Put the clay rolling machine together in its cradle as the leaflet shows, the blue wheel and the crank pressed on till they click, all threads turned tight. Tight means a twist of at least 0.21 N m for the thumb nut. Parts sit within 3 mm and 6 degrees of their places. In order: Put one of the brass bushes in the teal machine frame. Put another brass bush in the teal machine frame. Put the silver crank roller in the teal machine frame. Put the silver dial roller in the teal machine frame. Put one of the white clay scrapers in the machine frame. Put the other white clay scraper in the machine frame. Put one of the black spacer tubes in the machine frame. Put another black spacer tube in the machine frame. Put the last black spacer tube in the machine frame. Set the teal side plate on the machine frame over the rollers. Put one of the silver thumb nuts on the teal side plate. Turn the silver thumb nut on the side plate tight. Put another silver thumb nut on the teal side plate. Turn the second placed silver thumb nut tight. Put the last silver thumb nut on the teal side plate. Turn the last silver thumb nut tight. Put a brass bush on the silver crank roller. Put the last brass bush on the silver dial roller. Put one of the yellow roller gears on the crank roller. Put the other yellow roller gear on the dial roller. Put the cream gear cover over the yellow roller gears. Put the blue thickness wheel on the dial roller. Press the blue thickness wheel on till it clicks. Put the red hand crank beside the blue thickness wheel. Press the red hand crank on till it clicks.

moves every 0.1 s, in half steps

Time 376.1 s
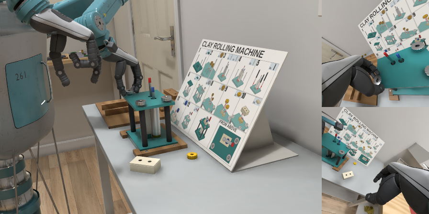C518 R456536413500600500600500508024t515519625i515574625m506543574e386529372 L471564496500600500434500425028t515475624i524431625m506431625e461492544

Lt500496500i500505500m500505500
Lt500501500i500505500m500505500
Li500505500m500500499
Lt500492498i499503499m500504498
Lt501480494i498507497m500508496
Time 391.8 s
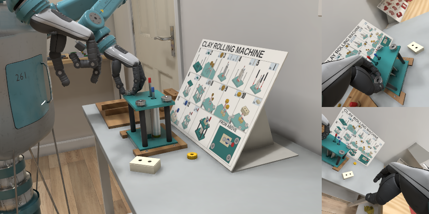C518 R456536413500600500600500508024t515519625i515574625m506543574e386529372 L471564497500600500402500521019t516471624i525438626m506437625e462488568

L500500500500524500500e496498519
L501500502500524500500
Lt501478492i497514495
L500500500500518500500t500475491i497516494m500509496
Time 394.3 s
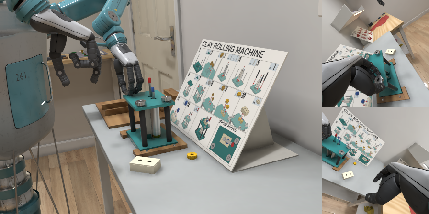C518 R456536413500600500600500508024t515519625i515574625m506543574e386529372 L471563497502600498435503576023t519473624i525434626m505436625e459490585

Lt499506500i499492499m500493500
Lt498505500m501494500
L499502498t497503501i499497500
Lm501498500
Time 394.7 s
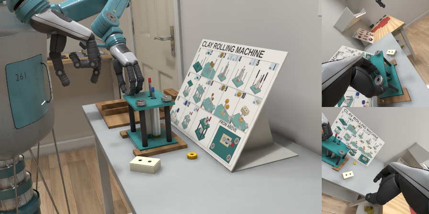C518 R456536413500600500600500508024t515519625i515574625m506543574e386529372 L471564497504600496435505576035t516478624i524427626m506429625e459492586

hold
hold
L497500499500498500500t499495500i500504500m500502501
L496500500t500493500i500507500m500504501
Lt500493499m500505500
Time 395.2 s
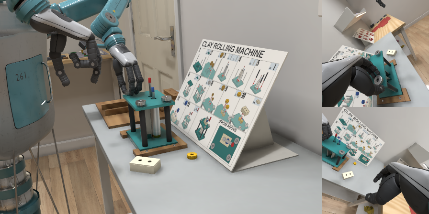C518 R456536413500600500600500508024t515519625i515574625m506543574e386529372 L470564497503600496434505575028t515475625i524432626m506431626e459492586

Lt500494500i500507500m500506500
Lt500495500i500502500m500506500
Lt500494498i499505498m500503498
Lt502481493i498511496m500508495
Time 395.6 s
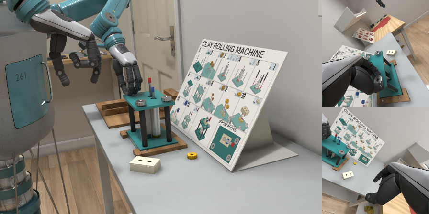C518 R456536413500600500600500508024t515519625i515574625m506543574e386529372 L470564497504600496434505575021t516471625i524435626m506434625e459492586

Lt503470487i497517494m500514493
Lt503468486i497518494m499515494
Li497519493m499516493
L500498500500502500500
L500498500500510500500
L500498500500518500500m500515494e494490507
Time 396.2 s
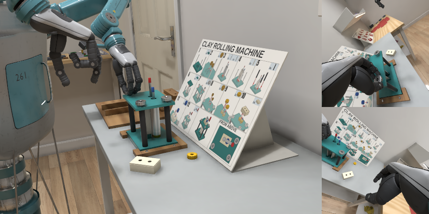C518 R456536413500600500600500508024t515519625i515574625m506543574e386529372 L470564497503600496435505576018t516469624i524435626m505435625e459492587

L500498500499522498500
L500498500497522499500
L500498500498522501500
L500498500500522500500
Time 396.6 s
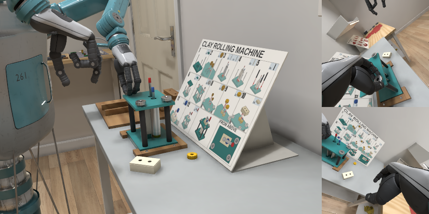C518 R456536413500600500600500508024t515519625i515574625m506543574e386529372 L470564497503600495449506586018t519469624i524435626m505436625e458491589

L500498500500522500500t498469486
L501498502500522500500
L503498501500524500500
L503500501500524500500
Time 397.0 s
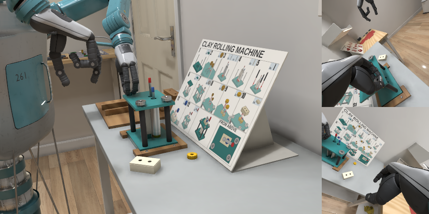C518 R456536413500600500600500508024t515519625i515574625m506543574e386529372 L470564497502600495464506593017t520468624i524436625m505436625e457489589

L503498501500522500500t495470486e497488497
L503498501500520500500
L502498499500516500500
L502498499500512500500t492470487
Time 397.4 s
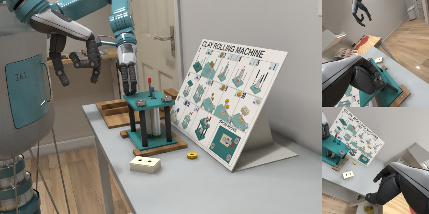C518 R456536413500600500600500508024t515519625i515574625m506543574e386529372 L470564497501600494478506597016t522468623i524436625m505437625e457488589

L502498499500510500500
L501498502501508497500t490470487
L501498502501508497500
L502498499500508500500e501506504
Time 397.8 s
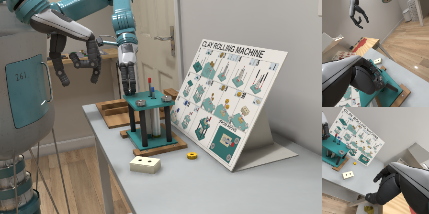C518 R456536413500600500600500508024t515519625i515574625m506543574e386529372 L470564497501600494483506598017t521468624i524436625m505437625e457489589

L500500500501508502500e503508501
L500500500500510500500t492469486m501513494e502510506
L500498500500510500500e502512506
L500498500500508500500e503514503
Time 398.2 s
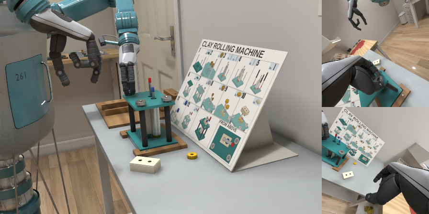C518 R456536413500600500600500508024t515519625i515574625m506543574e386529372 L471564497500600494489506599017t518469624i524435626m505437625e458491590

L500500500500508500500e503514503
L500498500500508500500e503510501
L500498500500506500500t492469486e501504502
R500500500 L500500500500498500500e500500500
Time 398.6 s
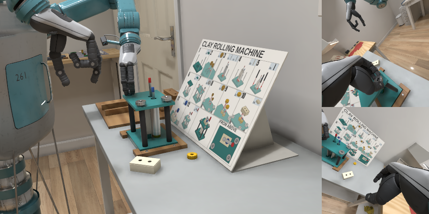C518 R456536413500600500600500508024t515519625i515574625m506543574e386529372 L471564497500600495493505600017t518469624i524435626m505437625e458492590

Le499498503
hold
hold
Lt492469486
L500500500500496500500t495481493i499512497m500508497
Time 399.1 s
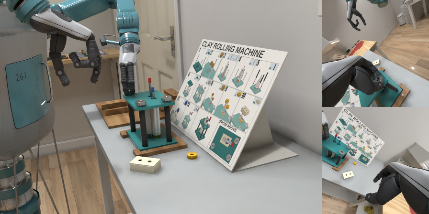C518 R456536413500600500600500508024t515519625i515574625m506543574e386529372 L471564497500600495491505599018t517469624i524435626m505437625e458492590

L500500500500484500500t499497499i500502499m500502499
L498500501500474500500t501501500i500499500m500499500e493476494
L497500499500470500500t501501500i499499500m500499500e497488497
L497500499500474500500t500501500i499498500m500499500
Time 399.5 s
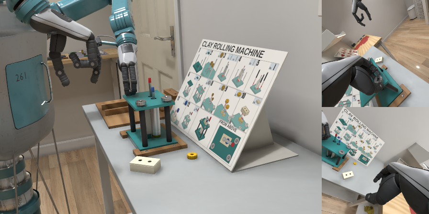C518 R456536413500600500600500508024t515519625i515574625m506543574e386529372 L471564497501600495474505596022t517471624i525433626m505435625e457488589

L497500499500486500500t500502500i499498500m500498500
Lt500507500i500494500m500493500
Lt499508500i500496500m501492500
Lt499504500m501496500
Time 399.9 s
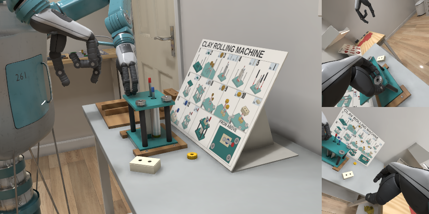C518 R456536413500600500600500508024t515519625i515574625m506543574e386529372 L470564497502600495468505595034t516477624i524428626m506428625e457488589

Lm501500500
hold
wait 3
L501500502
hold
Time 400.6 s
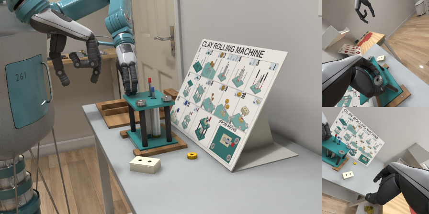C518 R456536413500600500600500508024t515519625i515574625m506543574e386529372 L470564497502600495468505595035t516478624i524428626m507428625e457488589

hold
hold
L499498498505494502500
L501498497510488503500
L501498497507482502500
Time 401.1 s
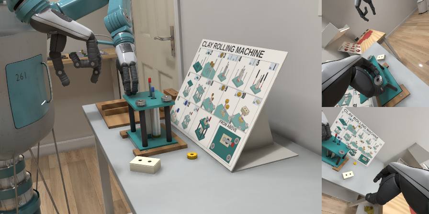C518 R456536413500600500600500508024t515519625i515574625m506543574e386529372 L471563497501600498464502593035t516478624i524428626m507428625e457487587

L499500498503480501500
L498502501495486498500
L499502503490496495500e498508516
L499502503492500497500
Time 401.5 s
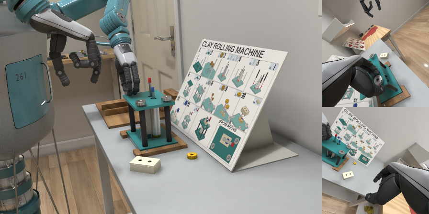C518 R456536413500600500600500508024t515519625i515574625m506543574e386529372 L470564497502600497455503589035t516478624i524428626m507428625e457488588

hold
hold
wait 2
Lt500495500i500507500m500505500
L500498500502498499500
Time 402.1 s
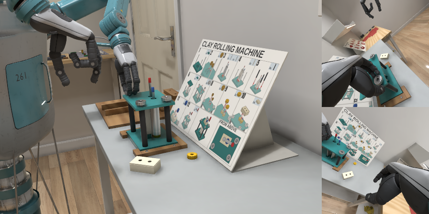C518 R456536413500600500600500508024t515519625i515574625m506543574e386529372 L470564497503600495455506589034t516478624i524428626m507428625e457488588

Li500507499m500505500
L499500498500500500500t499496500i500502499m500505500
Lt499496500m500501500
Lt500499500
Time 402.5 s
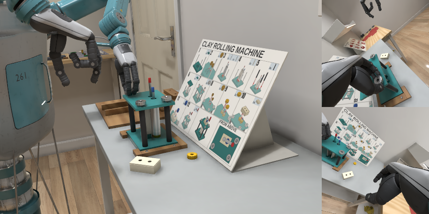C518 R456536413500600500600500508024t515519625i515574625m506543574e386529372 L470564497503600495455505589023t515472625i524434625m507434626e457488588

Lt501489497i499507498m500506497
Lt503477492i498514496m499513495
Lt504468486i497518494m499518492
hold
Lt503472489i497515495m499516494
L501500502500508500500t501479493i498512497m499513496
L501500502500516500500m500513495
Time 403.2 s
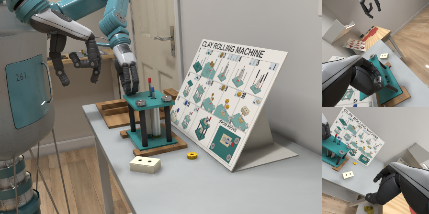C518 R456536413500600500600500508024t515519625i515574625m506543574e386529372 L470564497503600495457505590019t516470624i524436625m506435625e457488588

L501500502500518500500
L501500502500518500500
L501500502500518500500t501475490i497514495m499514494
L500500500500518500500t501472488i497516494m499515493e500500500
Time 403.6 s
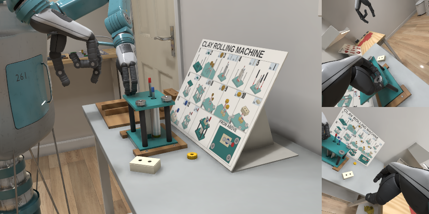C518 R456536413500600500600500508024t515519625i515574625m506543574e386529372 L471564497502600495469506595019t517470624i524435626m506436625e456486588

L500500500500518500500t501469487i497518494m499516493e503512507
L501500502500520500500
L501500502500520500500i497518493
L500500500500518500500t499470487
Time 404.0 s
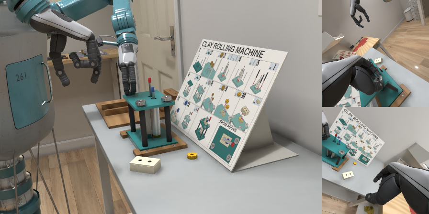C518 R456536413500600500600500508024t515519625i515574625m506543574e386529372 L471564497501600494483506598018t519469624i524435626m505437625e457489589

L500500500500518500500
L500500500500520500500
L500500500500520500500t496470487
L498500501500520500500
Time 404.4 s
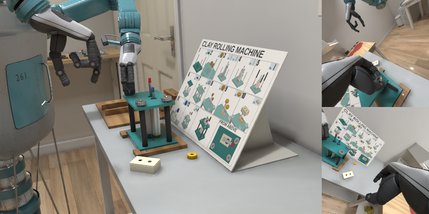C518 R456536413500600500600500508024t515519625i515574625m506543574e386529372 L471564497500600494496506600017t521469624i524435625m505438625e458494590

L498500501500514500500
L499500503500510500500t493470487m501513494
L498500501500508500500
L498500501500508500500
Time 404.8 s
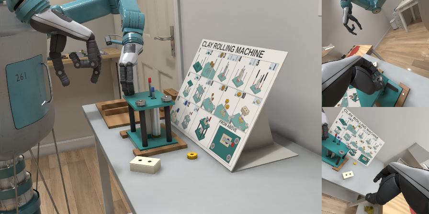C518 R456536413500600500600500508024t515519625i515574625m506543574e386529372 L471564497500600494503506600017t521469624i524435625m505438625e459498591

L498498501500508500500
L498498501500508500500t491470487
hold
hold
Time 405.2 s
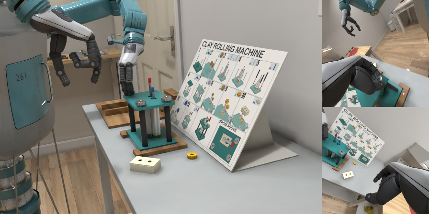C518 R456536413500600500600500508024t515519625i515574625m506543574e386529372 L471564497499600494508506600018t521469624i524435626m506438625e460499591

Lt496478492i498514496m500510496
Lt497492498i499505499m500503499
Lt500501500i500499500m500499500
Lt499501500i500499500m500499500
Lt499502500i500499500m500498500
Lt499502500i500498500m500498500
Lt498506500i500495500m501494500
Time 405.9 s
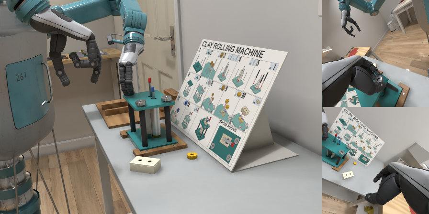C518 R456536413500600500600500508024t515519625i515574625m506543574e386529372 L471563497499600494508506599023t521472624i524432626m505435625e460499591

Lt496506500i500495499m501493499
Lt496504500i500498499m501493499
Lt496502500m500498500
Li500501500
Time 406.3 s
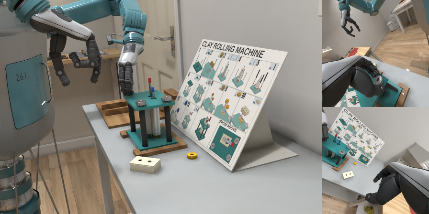C518 R456536413500600500600500508024t515519625i515574625m506543574e386529372 L471564497499600494508506599034t517477624i524428625m506428625e460499591

hold
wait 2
L500498500t499500500
L501478502e496482500
L503460507
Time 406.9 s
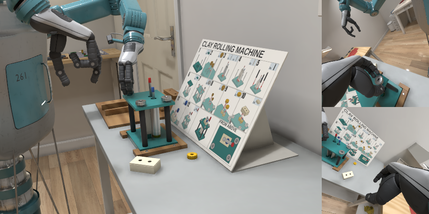C518 R456536413500600500600500508024t515519625i515574625m506543574e386529372 L471562497499600494508506599034t515478624i524429625m506429625e459498591

L515460527501494497500
L530474551501486497500
L543496571503482497500
L550516586503478497500e470510561
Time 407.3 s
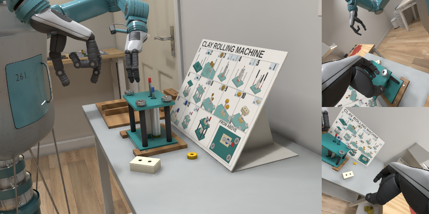C518 R456536413500600500600500508024t515519625i515574625m506543574e386529372 L477556507502600495500505600034t515478624i524429625m506429625e455496599

L552528591504476499500e467514558
L554528591504478499500e467518553
L554528591503478497500e469520546
L555528592505476496500e469520542
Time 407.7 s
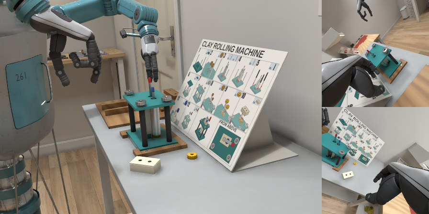C518 R456536413500600500600500508024t515519625i515574625m506543574e386529372 L489562527504600498483503598034t515478624i524429625m506429625e448500611

L555528592505476496500e471522537
L552530591503478497500e474520532
L554528591503478497500e476516526
L554526591503476497500e480514521
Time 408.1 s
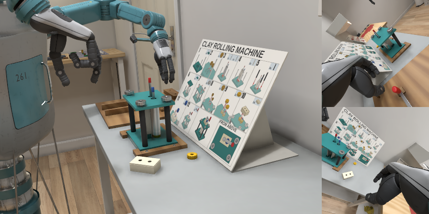C518 R456536413500600500600500508024t515519625i515574625m506543574e386529372 L501568547506600501466502594034t515478624i524429625m506429625e442504618

L552528591505476496500
L554528591505478496500
L554528591503478497500
L554528591503476497500
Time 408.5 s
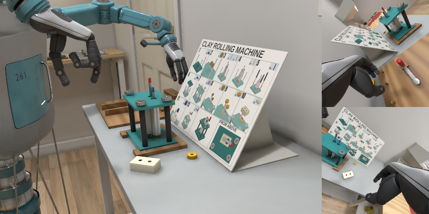C518 R456536413500600500600500508024t515519625i515574625m506543574e386529372 L512574567508600504450500587034t515478624i524429625m506429625e439508621

L554526591504476494500
L553526589504478494500e505508496
L549526584503478497500
L545524573503480497500
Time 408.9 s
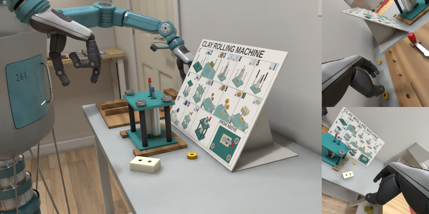C518 R456536413500600500600500508024t515519625i515574625m506543574e386529372 L522579584510599507438500578034t515478624i524429625m506429625e440511621

L529526547503488497500
L514528525502494499500
L505518509
L503506501
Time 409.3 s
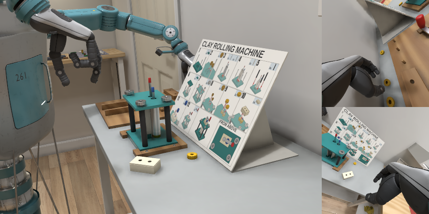C518 R456536413500600500600500508024t515519625i515574625m506543574e386529372 L528585593510599509432500573034t515478624i524429625m506429625e442515619

hold
hold
hold
L500516500
L497532499
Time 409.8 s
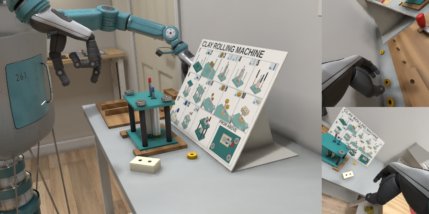C518 R456536413500600500600500508024t515519625i515574625m506543574e386529372 L528586593510599510432500573034t515478624i524429625m506429625e442515619

L497538499
L500536500
L500532500
L501528502
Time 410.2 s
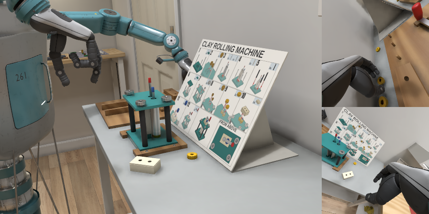C518 R456536413500600500600500508024t515519625i515574625m506543574e386529372 L528594593510599510432500573034t515478624i524429625m506429625e443519617

L502516499
hold
hold
hold
Lt500496500i500504500m500504500
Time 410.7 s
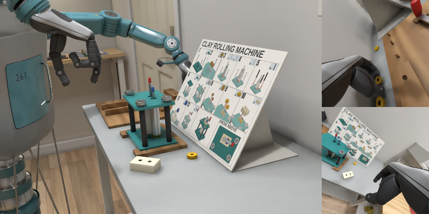C518 R456536413500600500600500508024t515519625i515574625m506543574e386529372 L528596593510599510432500573034t515478624i524429625m506429625e444520617

hold
Lt500496500i500504500m500504500
Lt500497500i500504500m500504500
Lt500497500i500504500m500504500
